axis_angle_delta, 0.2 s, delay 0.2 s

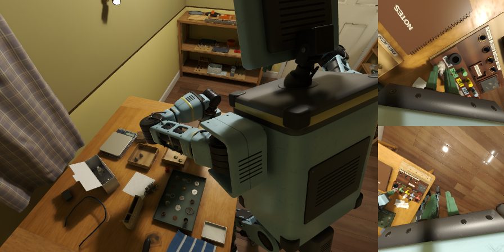R 438 -265 334, 0 0 -100, 1 -100 0, 23. L 406 82 78, 0 1 -100, 4 -100 -1, 16. Base. Camera -186 485 843, 62 -30 -72, -44 -90 0

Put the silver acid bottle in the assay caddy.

right position: 0.0 0.0 0.0
left position: 0.0 0.0 -0.7; rotation: 0.17 -0.98 0.03 0.1; gripper: 1.0
base: 0.0 0.0 0.0
